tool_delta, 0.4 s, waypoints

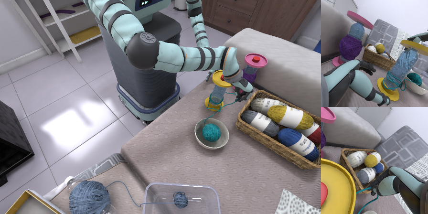R 301 508 404, 3 100 -1, 89 -3 -45, 0, tips 12 44 102, 19 37 104, 3 36 105. L 273 616 611, -36 30 -88, -93 -1 37, 68, tips 13 1 105, 18 -80 105, 3 -80 105. Camera 677, -3 81 59, 100 4 0

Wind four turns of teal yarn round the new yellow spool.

R584519485500500499500t504513493i497489494m502494497 L492570428519490493501t500500500i500500501m500500500
